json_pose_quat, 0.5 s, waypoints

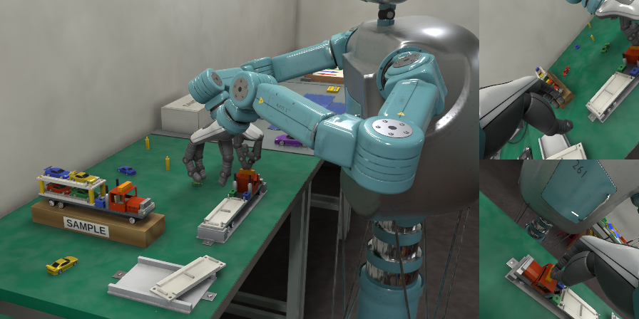R 395 -2 97, 0 1 -100, -94 35 0, 0, tips 15 40 124, 17 49 125, 6 44 68. L 472 251 169, 0 0 -100, -87 50 0, 37, tips 15 -21 124, 24 -72 125, 6 -73 125. Base. Camera 407 1249 589, 1 -93 -36, -100 -1 1
{"right": {"position": [0.395, -0.002, 0.097], "rotation": [0.003, -0.568, 0.823, 0.002], "gripper": 0.000, "thumb": [0.015, 0.040, 0.124], "index": [0.017, 0.049, 0.125], "middle": [0.006, 0.044, 0.068]}, "left": {"position": [0.472, 0.251, 0.169], "rotation": [0.002, -0.501, 0.865, 0.000], "gripper": 0.037, "thumb": [0.015, -0.021, 0.124], "index": [0.024, -0.072, 0.125], "middle": [0.006, -0.073, 0.125]}, "base": [0.000, 0.000, 0.000]}

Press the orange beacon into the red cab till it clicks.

{"right": {"position": [0.394, -0.001, 0.080], "rotation": [0.000, -0.569, 0.823, 0.002], "thumb": [0.018, 0.067, 0.112], "index": [0.022, 0.025, 0.112], "middle": [0.006, 0.045, 0.063]}, "left": {"position": [0.473, 0.251, 0.168], "thumb": [0.015, -0.021, 0.125], "index": [0.024, -0.073, 0.126]}}
